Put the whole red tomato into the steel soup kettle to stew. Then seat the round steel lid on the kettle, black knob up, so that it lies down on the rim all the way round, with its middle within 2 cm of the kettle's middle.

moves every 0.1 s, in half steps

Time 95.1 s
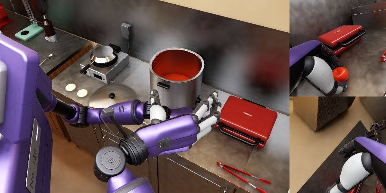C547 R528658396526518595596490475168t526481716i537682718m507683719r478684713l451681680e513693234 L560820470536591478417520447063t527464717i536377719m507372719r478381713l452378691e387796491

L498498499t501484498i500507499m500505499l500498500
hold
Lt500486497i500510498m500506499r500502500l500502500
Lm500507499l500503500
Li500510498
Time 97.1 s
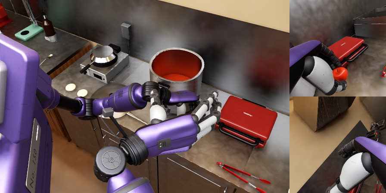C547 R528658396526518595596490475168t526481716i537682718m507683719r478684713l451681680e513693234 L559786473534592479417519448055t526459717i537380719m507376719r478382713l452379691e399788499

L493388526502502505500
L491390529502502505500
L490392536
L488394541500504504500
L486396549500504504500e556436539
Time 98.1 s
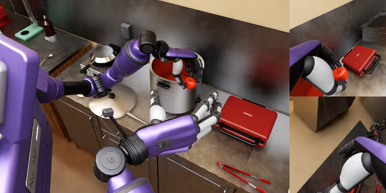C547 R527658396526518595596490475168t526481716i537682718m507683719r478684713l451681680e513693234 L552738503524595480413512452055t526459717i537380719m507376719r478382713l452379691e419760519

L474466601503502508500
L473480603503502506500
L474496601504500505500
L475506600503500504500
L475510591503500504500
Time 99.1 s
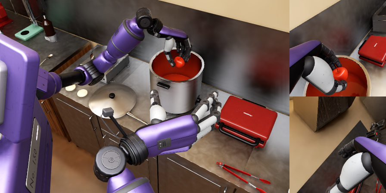C547 R527658396526518595596490475168t526481716i537682718m507683719r478684713l451681680e513693234 L542738546515597482411506455055t527459718i537380719m507376719r478382713l451379691e407748536

L497498496
hold
hold
hold
L495498502
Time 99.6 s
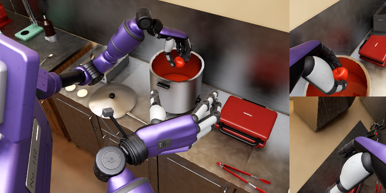C547 R527658396526518595596490475168t526481716i537682718m507683719r478684713l451681680e513693234 L542739545515597483411506455055t527459718i537380719m507376719r478382713l452379691e407748536

hold
hold
hold
L496522500501502503500
L497548501502502505500
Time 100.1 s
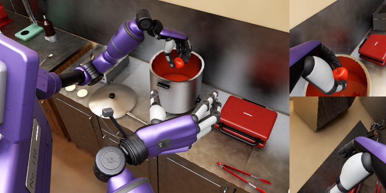C547 R527658396526518595596490475168t526481716i537682718m507683719r478684713l451681680e513693234 L542742545513598483410505456055t527459718i537380719m507376719r478382713l452379691e407749536

L499570502502502505500
L498578504502502505500
L497586505501502507500
L497590505502502505500
L498594504503502506500
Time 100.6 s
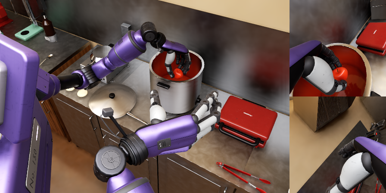C547 R528658396526518595596490475168t526481716i537682718m507683719r478684713l451681680e513693234 L542765547506599485409499458055t527459718i537380719m507376719r478382713l452379691e402755534

L497596501503502506500
L499590502503502506500
L498584504503502506500
L497574501503502504500
L497566501504502502500
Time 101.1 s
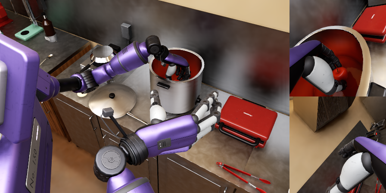C547 R528658396526518595596490475168t526481716i537682718m507683719r478684713l451681680e513693234 L542787548499599486408494461054t527459718i537380719m507376719r478382713l452379691e398761531

L496556503504500502500
L496548503504500502500
L497540501504500502500
L498532499502500501500t501490498i499506499m500504499
L498514499t500497500i500502500m500501500
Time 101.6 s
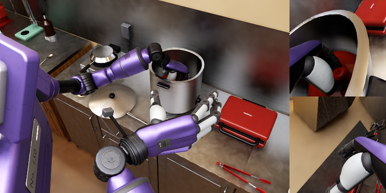C547 R528658396526518595596490475168t526481716i537682718m507683719r478684713l451681680e513693234 L541802549496599488408491462055t527459718i537379719m507376719r478382713l452379691e397764529

L496502498t500501500i500499500m500499500r500499500l500499500
Lt500502500i500498500m500498500r500497500l500497500
Lt500503500i500497500m500497500r500496500l500496500
Lt500505500i500495500m500495500r500493500l500493500
Lt500510500i500489500m500491500r500486500l500485500
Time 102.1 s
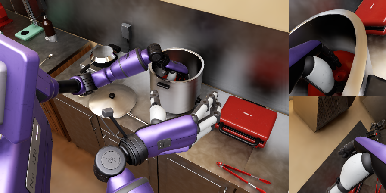C547 R528658396526518595596490475168t526481716i537682718m507683719r478684713l451681680e513693234 L541801549496599488408492461063t527463718i537375719m507372720r478377713l451374691e396765529

Lm500494500r500488500
hold
hold
hold
hold
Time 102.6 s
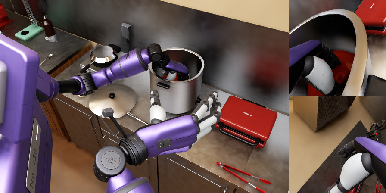C547 R528658396526518595596490475168t526481716i537682718m507683719r478684713l451681680e513693234 L541801549496599488408492461079t527471718i537366719m507366720r478365713l451361691e396765529

hold
hold
L494468499503506499500
L489438499505512498500
L488410501507516495500
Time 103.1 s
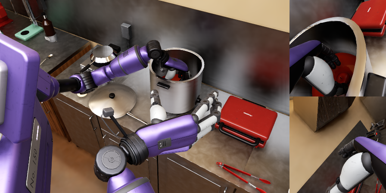C547 R528658396526518595596490475168t526481716i537682718m507683719r478684713l451681680e513693234 L541793549497600492406494467079t527471718i537366719m507366720r478365713l451361691e396763531

L485400499507518495500
L485392499507520495500
L484390501506522497500
L485388499506524497500
L480388499506522497500t500496500i500503500m500503500r500503500l500503500
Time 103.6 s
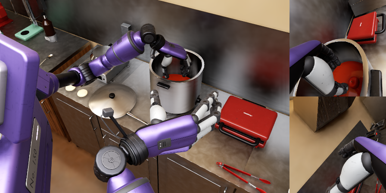C547 R528658396526518595596490475168t526481716i537682718m507683719r478684713l451681680e513693234 L538764548502600501401502487079t527471718i537366719m507366720r478365713l451361691e396753538

L473388499505522494500t500494499i500502500m500502499
L463390501505522494500t500497500i500502500m500502500
L447398502506520497500i500501500m500501500
L431410502506520497500
L414428504504518497500
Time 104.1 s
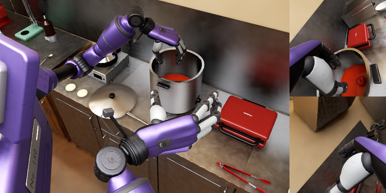C547 R528658396526518595596490476168t526481716i537682718m507683719r478684713l451681680e513693234 L525738549510599509401509507072t527467718i537369719m507368719r478368713l451364691e391742546

L398448505503514499500e464488517
L391470506502512501500e453498512
L392488504501512503500e454506505
L394502503499512506500e470520493
L400514502500512509500e478524491
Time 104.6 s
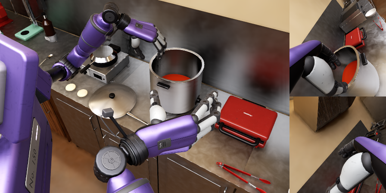C547 R527658396526518595596490476168t526481716i537682718m507683719r478684713l451681680e513693233 L497731550518598512403516519072t527467718i537369719m507368719r478368713l451364691e369747548

L405522500502512510500e475518491
L409528497502512513500e471514494
L407534496502512513500e471516491
L405544495503514511500e465524484
L406552498504514509500e458528476
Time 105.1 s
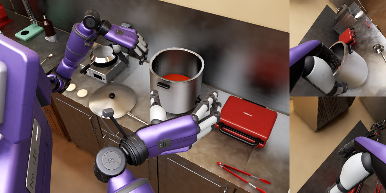C547 R528658396526518595596490476168t526481716i537682718m507683719r478684713l451681680e513693234 L472741551522596515406517530072t527467718i537369719m507368719r478368713l451364691e353764537

L408560499504514509500e457528470
L412568499502514510500e456528468
L416574496502514510500e455528465
L420578498504514509500e455528461
L422582502505514507500
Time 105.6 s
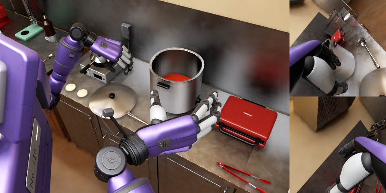C547 R528658396526518595596490476168t526481716i537682718m507683719r478684713l451681680e513693234 L449760552526595518411516542072t527467718i537369719m507368719r478368713l451364691e336781518

L425584501503514506500
L428588500503512506500
L430590499503512506500
L435590500502512505500e463516454
L441586501503512504500e459506462
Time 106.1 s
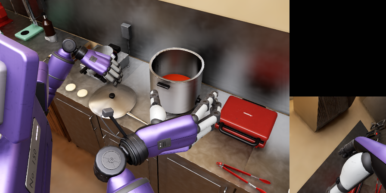C547 R527658396526518595596490476168t526481716i537682718m507683719r478684713l451681680e513693234 L431783552530594519417516553072t527467718i537369719m507368719r478368713l451364691e320790497

L449578503503510504500e453496473
L454570501503508504500
L462558500503506504500
L471544499503506504500
L485522499
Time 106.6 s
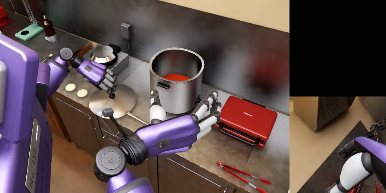C547 R528658396526518595596490475168t526481716i537682718m507683719r478684713l451681680e513693234 L421799552531593519421514560072t527467718i537369719m507368719r478368713l451364691e309791485

hold
hold
hold
hold
hold
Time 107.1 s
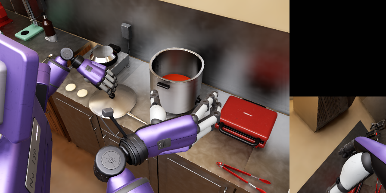C547 R527658396526518595596490475168t526481716i537682718m507683719r478684713l451681680e513693234 L421800552530593519421513560072t527467718i537369719m507368719r478368713l451364691e308791485

hold
hold
L508510497501490498500t500495500i500505500m500505500r500505500l500505500
L518522496501480498500
L526530493501476498500t500495500i500505500m500505500r500505500l501505500
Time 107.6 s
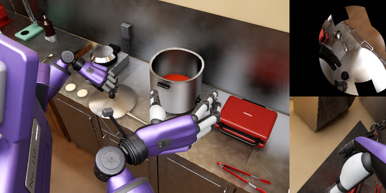C547 R527658396526518595596490475168t526481716i537682718m507683719r478684713l451681680e513693234 L424803552527594522415513551063t527463718i537373719m507373719r478372713l451369691e309793481

L528530494502474496500t499500500i500499500m500501500r500504500l501504500
L522532498502472496500t500495499i500503500m500502500l500503500e538532450
L516532499503474495500t500497500m500503500e536530449
L512528502503480495500t500494499m500502499e520518461
L509526505503482495500t499499500i500503500m500503500r500503500l500503500e506508476
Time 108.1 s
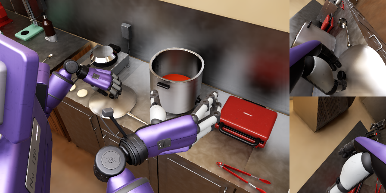C547 R528658396526518595596490475168t526481716i537682718m507683719r478684713l451681680e513693234 L430812553522593529406513530054t527457717i537377719m507377719r478376713l452372691e313799468

L503518506502486496500t499497500i500505500m500505500r500505500l500505500e498502487
L501516503502490496500e497500496
Lt500497500i500502500m500501500e502502501
Lt501489498i500505499m500502499l500501500
Lt502484497i500508498m500503499r500505500l500505500
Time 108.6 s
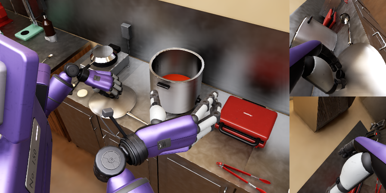C547 R528658396526518595596490475168t526481716i537682718m507683719r478684713l451681680e513693234 L430815554521593531404514524041t526450717i537384719m507382718r478381713l451377691e310798464

L497502501501500498500t502480495i500510497m500505498l500506500
Li499509498m500504499
L498498499t502484496i499512498m500504500r500503500l500503500
hold
Lt502483496i500513497m500505499r500502500l500502500
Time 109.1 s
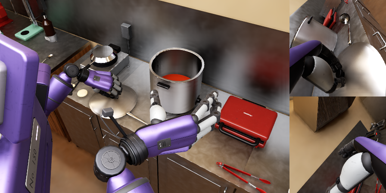C547 R528658396526518595596490475168t526481716i537682718m507683719r478684713l451681680e513693234 L430815554522593531404515524035t526447716i537385719m507385718r479387713l451384691e310799463

Lt502482496m500505499r500502500l500502500
Li499513497r500502500
hold
L492498503t502481495i499514497m500506498r500501500l501501500
L480496503
